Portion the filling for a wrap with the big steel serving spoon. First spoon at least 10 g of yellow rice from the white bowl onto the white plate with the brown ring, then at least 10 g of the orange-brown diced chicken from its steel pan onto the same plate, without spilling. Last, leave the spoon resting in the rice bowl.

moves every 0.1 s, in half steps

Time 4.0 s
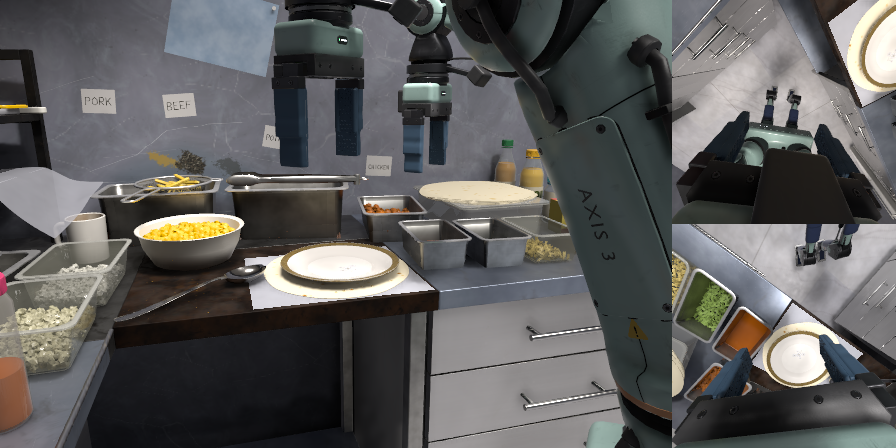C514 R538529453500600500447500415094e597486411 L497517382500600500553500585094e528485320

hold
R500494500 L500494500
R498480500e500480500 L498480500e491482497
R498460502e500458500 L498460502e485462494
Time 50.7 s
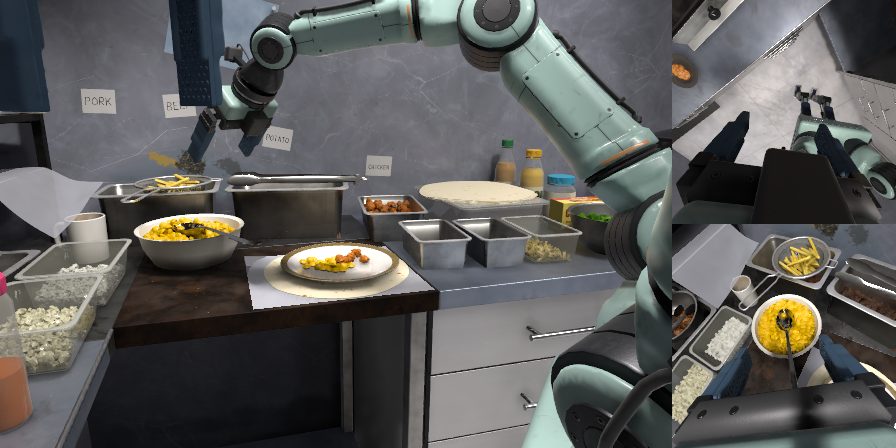C514 R450523466449573546567500574093e551480416 L472501318500600500553500585094e529468276

done
